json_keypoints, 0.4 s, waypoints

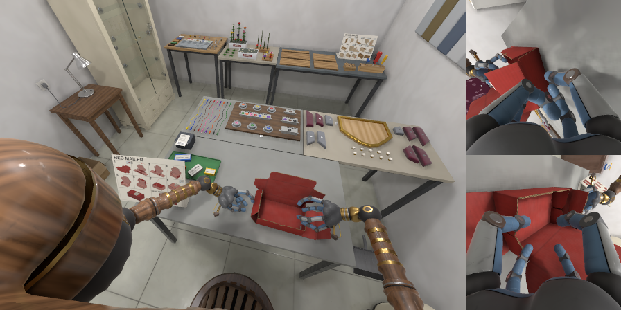R 587 -179 111, -5 82 -57, 64 46 61, 78, tips 0 -49 179, 49 0 179, 0 50 179, -49 0 179. L 534 120 52, 8 -82 -56, -54 44 -72, 55, tips 0 17 179, -25 0 114, 0 -57 179, -27 0 179. Base. Camera 104 29 1031, 60 23 -76, 36 -93 0
{"right": {"points": [592.7, -277.4, 178.4, 555.1, -201.3, 80.4, 618.2, -155.9, 140.8], "thumb": [0.0, -48.5, 178.6], "index": [49.4, 0.1, 178.9], "middle": [0.3, 49.5, 178.9], "ring": [-49.4, 0.1, 179.0]}, "left": {"points": [524.8, 218.7, 119.6, 513.9, 136.2, 25.4, 554.6, 103.5, 79.2], "thumb": [0.0, 17.3, 178.9], "index": [-25.2, 0.1, 114.2], "middle": [0.2, -57.3, 178.7], "ring": [-27.0, 0.0, 179.0]}, "base": [0.0, 0.0, 0.000]}

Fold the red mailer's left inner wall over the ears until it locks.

{"right": {"points": [591.5, -276.0, 165.4, 546.8, -202.3, 63.2, 622.7, -149.4, 136.1], "thumb": [0.0, -67.6, 182.2], "index": [50.0, 0.1, 178.5], "middle": [0.2, 49.9, 178.8], "ring": [-70.2, -4.9, 181.8]}, "left": {"points": [530.4, 171.8, 140.3, 518.2, 93.1, 42.7, 560.1, 57.6, 96.2], "thumb": [0.0, 17.5, 178.5], "index": [-25.8, 0.2, 112.9], "middle": [-0.1, -59.2, 179.6], "ring": [-26.8, 0.0, 179.0]}}
